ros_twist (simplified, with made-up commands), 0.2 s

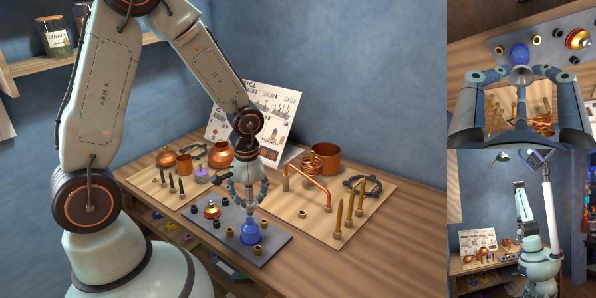R -117 -353 917, 1 -1 -100, 71 -71 2, 42, tips 0 -28 146, 24 15 146, -26 15 146. Base. Camera -579 149 1472, 64 -59 -49, -71 -70 -8

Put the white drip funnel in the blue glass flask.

twist: {linear: {x: -0.005, y: 0.010, z: -0.010}, angular: {x: 0.00, y: 0.00, z: 0.00}}
gripper: {position: 0.027}
thumb: {thumb_x: 0.000, thumb_y: 0.000, thumb_z: 0.000}
index: {index_x: 0.004, index_y: -0.007, index_z: 0.002}
middle: {middle_x: 0.000, middle_y: 0.000, middle_z: 0.000}
cmd_vel: {linear: {x: 0.000, y: 0.000}, angular: {z: 0.00}}
